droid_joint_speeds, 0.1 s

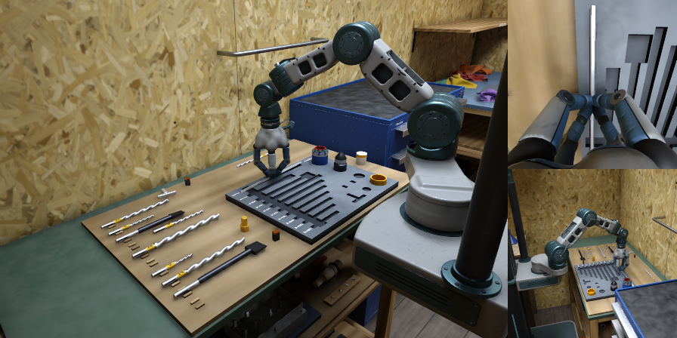R joints 56 -73 43 85 3 53 -122, 586 -27 51, -1 -4 -100, -71 70 -2, 2, tips 0 -10 156, 11 0 157, 0 11 156, -11 0 156. Torso joints 579. Base. Camera -178 757 567, 67 -62 -42, -69 -73 -3

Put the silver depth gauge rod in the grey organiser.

[0.00, 0.00, 0.00, 0.00, 0.00, 0.00, 0.00, 1.00, 0.000, -0.130, 0.050, 0.160, 0.000, 0.080, 0.000, 0.170, 0.080, -0.160, 0.000, 0.080, 0.000, 0.000, 0.000, 0.00]
